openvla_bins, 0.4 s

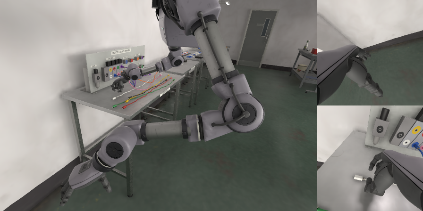R -323 -102 1273, -24 96 14, -79 -27 55, 11, tips 15 28 108, 22 64 109, 5 43 75, -11 40 66, -27 37 60. L -216 264 519, -6 89 44, 100 2 8, 96, tips 15 12 123, 26 -105 124, 5 -106 125, -16 -106 122, -40 -102 103. Base. Camera 542, 5 -89 -45

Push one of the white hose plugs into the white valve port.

121 152 136 128 134 131 29 128 128 128 128 128 128 128 128 128 128 128 128 128 128 128 128 128 128 128 128 128 255 128 128 128 128 128 128 128 128 128 128 128 128 128 128 128 128 128 128
